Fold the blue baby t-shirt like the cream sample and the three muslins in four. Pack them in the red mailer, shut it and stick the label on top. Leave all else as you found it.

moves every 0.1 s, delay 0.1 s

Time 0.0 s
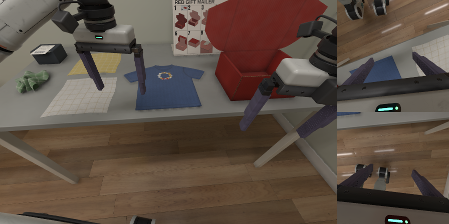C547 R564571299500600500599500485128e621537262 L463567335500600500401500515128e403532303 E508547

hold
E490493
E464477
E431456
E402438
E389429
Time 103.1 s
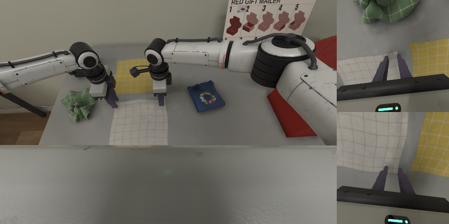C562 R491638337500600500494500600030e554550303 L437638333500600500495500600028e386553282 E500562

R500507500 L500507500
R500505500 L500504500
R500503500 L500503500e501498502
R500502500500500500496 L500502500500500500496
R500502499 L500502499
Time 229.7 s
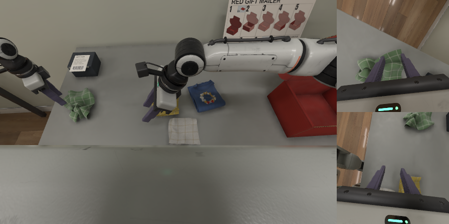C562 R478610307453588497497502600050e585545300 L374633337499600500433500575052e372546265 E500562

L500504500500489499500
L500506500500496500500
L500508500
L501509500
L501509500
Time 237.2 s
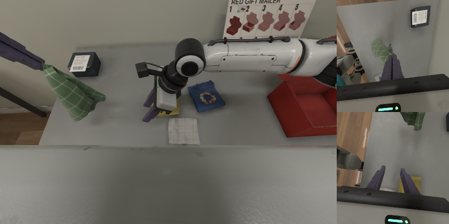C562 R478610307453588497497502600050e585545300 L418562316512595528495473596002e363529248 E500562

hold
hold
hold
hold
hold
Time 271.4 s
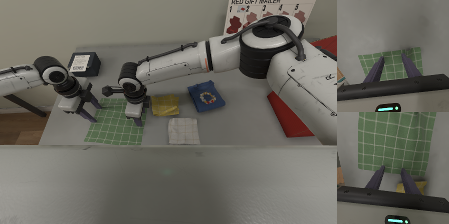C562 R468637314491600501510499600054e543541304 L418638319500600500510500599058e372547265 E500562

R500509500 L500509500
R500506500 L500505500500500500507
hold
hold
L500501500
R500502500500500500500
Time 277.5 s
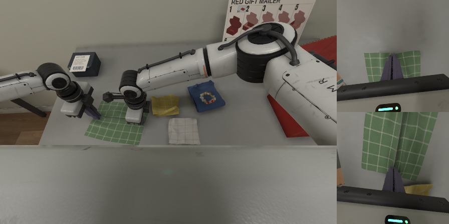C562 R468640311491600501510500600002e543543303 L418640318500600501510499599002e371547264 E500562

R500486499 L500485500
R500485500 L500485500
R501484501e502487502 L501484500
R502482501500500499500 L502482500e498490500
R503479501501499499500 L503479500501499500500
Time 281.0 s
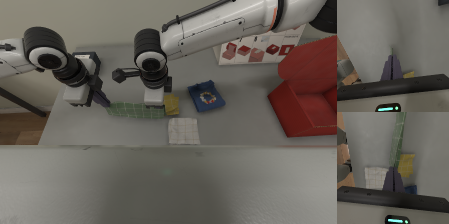C562 R490612315500599514503486599002e561519305 L440612317502599514504486599002e374542271 E500562

R500507495502500500500 L500507495502501497500
R500507494502500500500 L500507493502501498500
R500506492502500500500 L499507493502500498500
R500507491502500500500 L500507492502500498500
R499507491502500500500 L499507491502500498500
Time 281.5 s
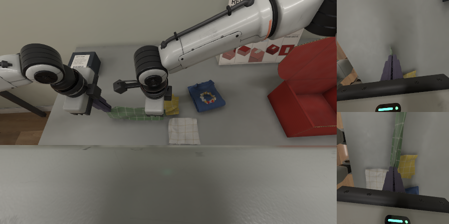C562 R490616312500598518503482598002e559521305 L440616314507598517503482598002e370543264 E500562

R499507491 L500507490501500498500
R500508491502500500500 L500508490501501498500
R500509489 L500509490502501498500
R500510489502500499500 L499509489502500498500
R500510489502500499500 L499510489502500498500
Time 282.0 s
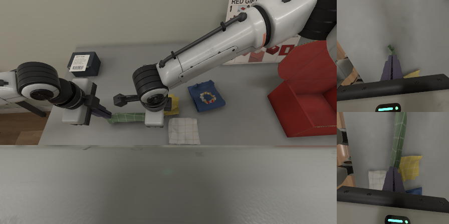C562 R490620307500598521503479598002e557522305 L440620309510597520504479598002e368543259 E500562

R500510490502500500500 L500510489502500498500
R500510490502500500500 L500510489502500498500
R499510489 L500510489501501498500
R499510489501500500500 L499511489501501498500
R500511489502499500500 L499511490
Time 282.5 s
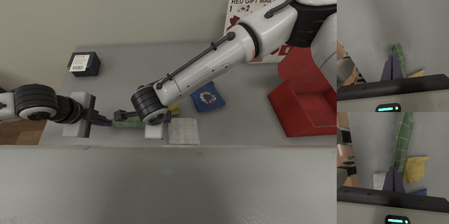C562 R490626301501597524503476597002e553525305 L440626303514596523503476597002e366544253 E500562

R500511489 L500510490501500498500
R500510490501500500500 L500510489502500498500
R500509490 L500510489502501498500
R500509489501500500500 L499509490501501498500
R500508490 L499508490
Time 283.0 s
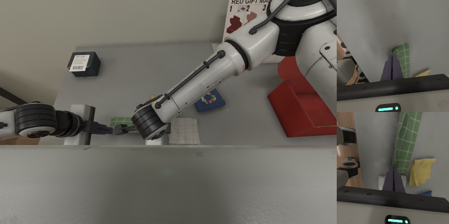C562 R490631295501597526503474597002e549529305 L440632297517595526504473596002e364544248 E500562

R499508490501500500500 L500507490500500498500
R500508490 L500507490501500498500
R500507490e491502498 L500507490501501498500
R500505491501500500500e491502498 L500506491
R499503494 L499504494500500499500
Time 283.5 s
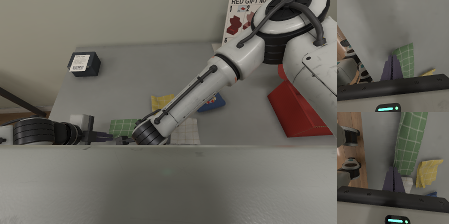C562 R490636290501596527503473596002e545533305 L440636291521594526504472596002e363543243 E500562

L500501498
hold
hold
hold
R500500500500500500515 L500500500500500500514
R500500499500500500514 L500500499
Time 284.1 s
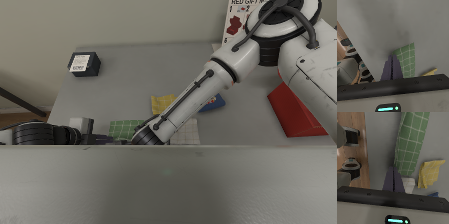C562 R489637288501596528503472596002e544534304 L440637290522594526503472596002e363543242 E500562

R500499498 L500499498
R500499497500500500508 L499499497500500500521
R500500497498500500500 L499500496499500500500
R500501496497500500513 L500501496497500500528
R500501496497500500500 L500501496496500500500
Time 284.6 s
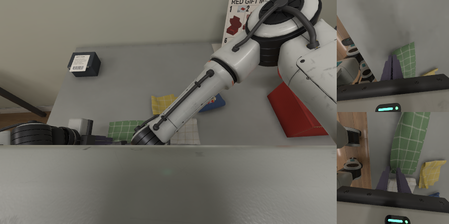C562 R489637287501596526503474596030e544534304 L439637288522594525503474596008e363542242 E500562

R500502496496500500500 L500502496496500500500
R500502496495500500500 L500502496496500500500
R500501495495500501500 L500501496495500500500
R500501495495500501500 L500501495494500501500
R500501494494500500500 L500501494494500501500
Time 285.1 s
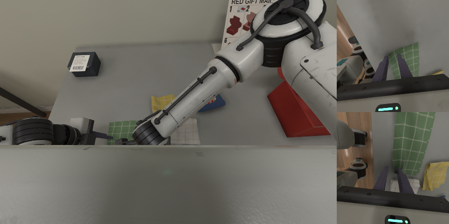C562 R489637284500598517503483598030e547535305 L439637286521596516503483599030e363543244 E500562

R500501492494500500500 L500500492494500500500
R499500490494500500500 L500500490494500500500
R499500488494500500500 L500501489494500500500
R500501487494500500500 L500501488494500500500
R500501489494500500500 L499501489494500500500
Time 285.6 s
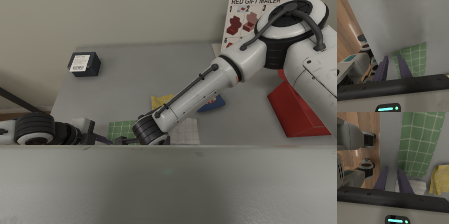C562 R489638279500600507503493600030e549536305 L439638281521598506503493600030e364543245 E500562

R500500492494500500505 L499499491494500500505
R500496495494500500500 L500496495494500500500
R500491497495500500504 L500491497495500501504e500496505
R500485499495500500500 L500485498495500501500e500495504
R500482500495500500500 L500482499496500500500e500495501
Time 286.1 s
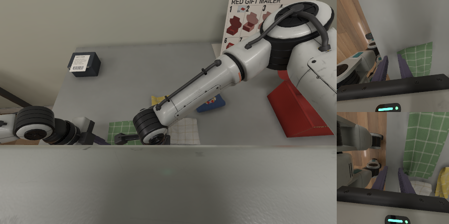C562 R489634276500600496503504600034e553536305 L439634278520598495503504600035e364542246 E500562

R500488500 L500488499497501500500e500496502
R500496499
L500500500500500500500
hold
hold
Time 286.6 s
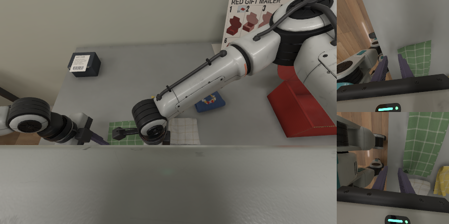C562 R489631276500600493503507600034e554535306 L439631277520598493504507600034e364541247 E500562

hold
R500495502501507500504 L501495506500507500504
R499491503502514500507 L502491512501514500507
R498490504503516500500 L502490515502517500500
R497491503503516500504e497492500 L503491514502517500505
R496491503503516500500e496492500 L504492513501516500500
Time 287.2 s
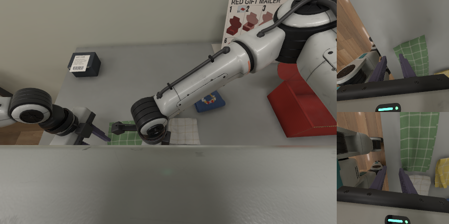C562 R489628277499600496519504598041e554533306 L440628281519598491520505598041e365542250 E500562

R496493504503516501503 L504493513501516501504
R495494504503516501500 L505494513502517501500
R494495504503516500504 L506494512502517500503
R493495504503516500500 L506495513502516500500
R493496504503516500504 L505497512501516500504
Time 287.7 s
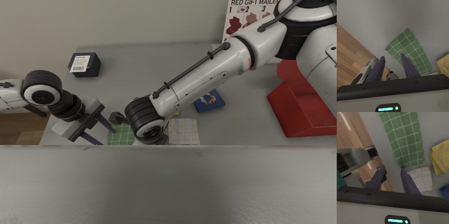C562 R486625279498600502548499588052e552531305 L442625288515598488550503587052e368543260 E500562

R494498505503516500500 L506498512501517500500
R493499504503516500503e491498499 L507499512502517500503
R492500504502516501500e492499499 L508500511501516500500
R492501505502516502503e494502499 L508500510499515499503
R491501505502516502500e493503499 L509501511498515499500
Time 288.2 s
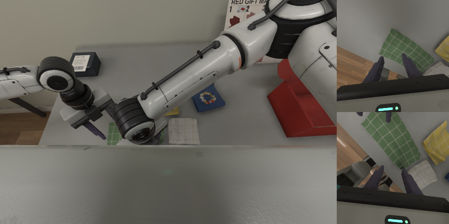C562 R482623281499600508572495569059e547530305 L446623295511598486574501567059e373545269 E500562

R489502504502516502503 L510502511499516499503
R487503504502516502500 L511503511499516499500
R487504504502516503503 L512505510498516499503
R486505506502516503500 L513505510498515499500
R485506505502516502503 L514506510499515499503
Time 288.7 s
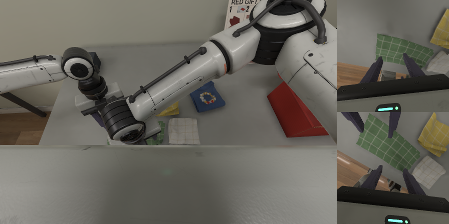C562 R476624284498599512590496543068e543533304 L452625301508598480591502542068e381547279 E500562

R483506505502516502500 L514507510499516499500
R483507505502516503503 L515508509499516499503
R483509506503516503500 L516508509499515499500e521503517
R484509505503515502500e483506494 L515508509499514499500e520502515
R489505503501509501500 L510505506499509499500
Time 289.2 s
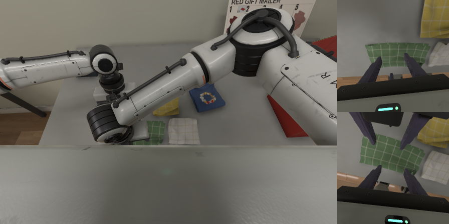C562 R466629287499599517599499511074e533539301 L460629306502597475599501510074e395550290 E500562

hold
R500500500
hold
R500501500 L500501500
R499506500 L501507500
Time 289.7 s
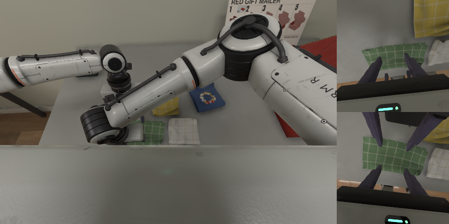C562 R464630288499598517600500506074e532539301 L462630307501596474600500505074e396551291 E500562

R499512500e499513498 L501513499
R499514501e501518498 L501514499
R499514501e502517498 L501513499
R499513500e501512498 L501512499
R500512500e500509498 L501512500
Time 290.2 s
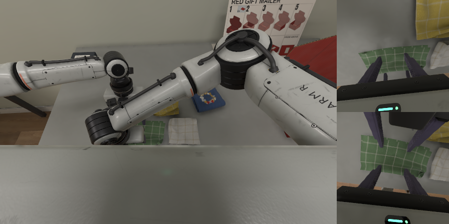C562 R464635288499598517600500506074e532545300 L463635307501596474600500505074e397553291 E500562

R499511500e501510498 L501511500
R500510500e502511498 L500509500
Re502507499 L500505500
R500502500
hold
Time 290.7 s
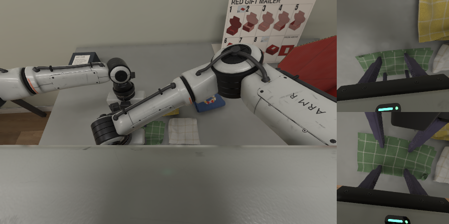C562 R464640288499598517600500506074e532550299 L463640307501597474600500505074e398556291 E500562

R500501500
R500501500500500500490 L500502500500500500490
R500501501 L500502501
R500501502500500500490 L500502502500500500490
R501501502
R501501503 L500502502500500500490
R501501502500500500490 L500502502500500500490
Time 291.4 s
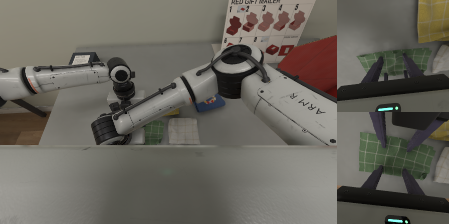C562 R464640288499598517600500506064e533550299 L463640307501597474600500505064e398556291 E500562

R500501503500500500490 L500502502500500500490
R500501503500500500490 L500502502500500500490
R501501503 L500502502500500500490
R501501502500500500490 L500502503500500500490
R501501502500500500490 L499502502500500500490
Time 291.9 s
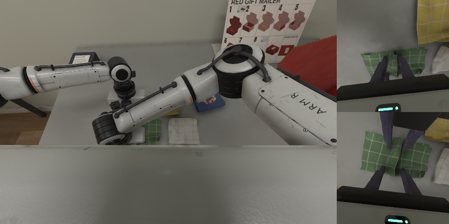C562 R464640289499598517600500506054e533550299 L463640308501597474600500505035e399556291 E500562

R500501502500500500490 L499502502500500500490
R500501503500500500490 L500502502500500500490
R500501502500500500490 L500502502500500500490
R501501502500500500490 L500502502500500500492
R501501502500500500490 L500502502500500500492
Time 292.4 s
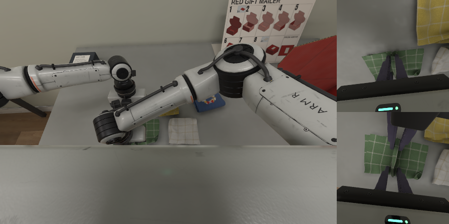C562 R464640290499599517600500506024e534550299 L463640309502597474600500505011e399556291 E500562

R500501503501500500490 L500502502500500500494
R500501502501500500493 L500502502501500500495
R500501501500500500493 L500502501501500500495
L500502500500500500495
R500502500500500500495 L499502500500500500495
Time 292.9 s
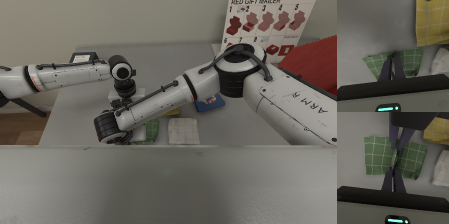C562 R464640291499598518600500506005e534550299 L464640310502597475600500505009e399556292 E500562

hold
hold
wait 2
R500497500 L499497500
R500492500 L499493500500499501500
R499488500500500501500 L500489500
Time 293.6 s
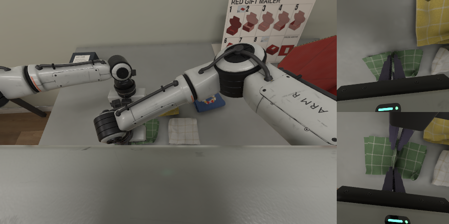C562 R465639291499598518600500506003e534549299 L463639310501597475600500505008e399555291 E500562

R499487500 L500487500499500501500
R500486500500500501500 L500486501
R500485500 L500485501500500501500
R498483500499500502500 L498482499500500503500
R497480499499500504500e506488504 L497480499500500504500
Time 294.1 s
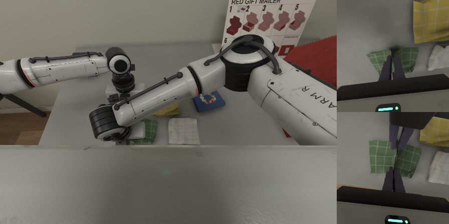C562 R464633291497598518600502506003e536546301 L463633310500597474600501505008e399552292 E500562

R496476499500500505500 L496477499499500505500
R494475498500500505500 L494474498499500505500
R493475498499500504500 L493475497500500505500
R492476498499500504500 L492476498500500505500e499485503
R492481498500500504500 L492480498499500504500e500486503
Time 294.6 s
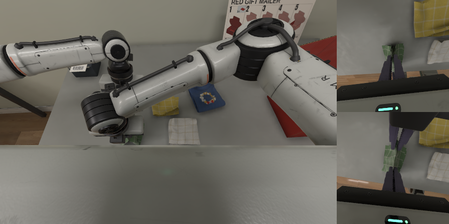C562 R462620290489598517599510506003e539541303 L461620309492596474599510505008e399546294 E500562

R492486498500500505500 L492486498499500504500
R492490497500500505500 L492491497499500505500
R492494498500500505500 L492494498500500506500
R491496498500500505500 L491496498500500506500
R491497497499500506500 L491497498499500505500
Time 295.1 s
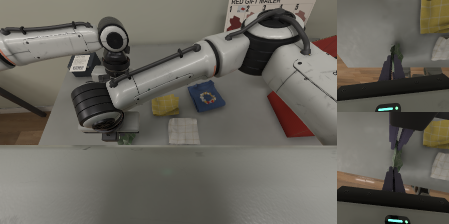C562 R457612289480596517598520506003e541539303 L456612308482595474598520505008e400541295 E500562

R490497497499500506500 L491497498499500505500
R490498497500500505500 L491497498500500505500e502491502
R490498497500500505500 L490498497500500505500e501487502
R491499497500500505500 L490499497500500505500e500491501
R494500499 L494500498e501495501
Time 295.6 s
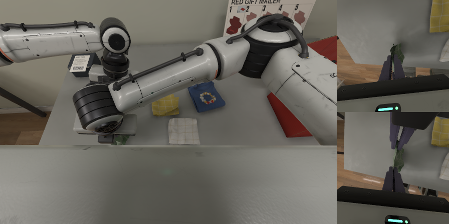C562 R452611287471594516596528506003e541541303 L451611307474593473596528505008e400538296 E500562

R498500500 Le500498500
R500500500500500501500
hold
hold
hold
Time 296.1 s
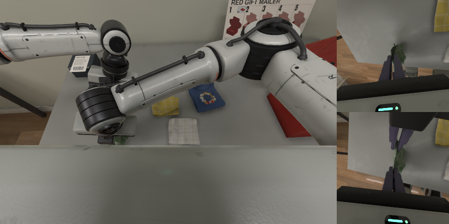C562 R451611287468593516595531506003e542542303 L450611306472592473595531505008e400537296 E500562

hold
hold
hold
R500506500500500502500 L500505500500500502500
R500511500500500504500 L501511500499500504500
R501511500500500505500 L502512500499500505500
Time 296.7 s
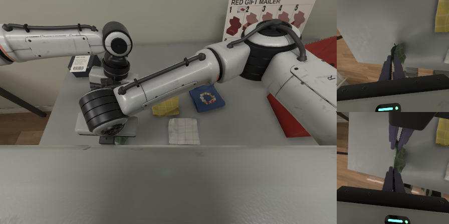C562 R451613287467593516594533506003e543542303 L450613306470591473594533505003e401537297 E500562

R502509500499500504500 L502509500500500505500
R504507500499500504500 L503507500501500504500e512500506
R506505500500500504500e512502502 L506505500500500503500e511496505
R509503501500500503500 L510503501500500502500e515495507
R512502501500500503500 L512502501500501503500e519496508
